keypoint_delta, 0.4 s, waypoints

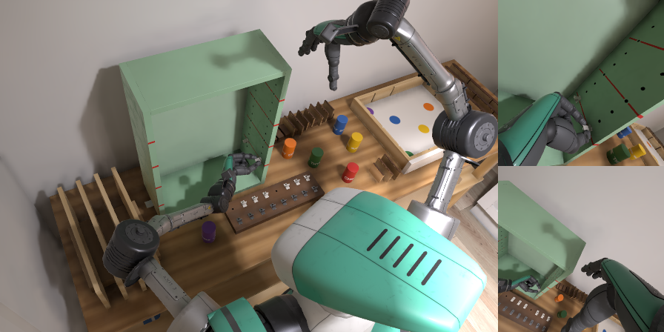R 208 568 673, 0 100 0, -46 0 89, 96, tips 15 -12 123, 21 106 124, 4 106 125, -13 107 122, -28 104 102. L 120 1013 737, 86 22 46, 48 -4 -87, 2, tips 16 -34 124, 16 -58 126, 7 -44 68, -10 -41 61, -21 -40 55. Base. Camera 1126, 8 81 57, 99 -10 0

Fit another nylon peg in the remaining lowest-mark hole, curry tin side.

R500500500 L500500500502500496498500504t500503500i500496500m500500501r500500500l500500500 B500500500
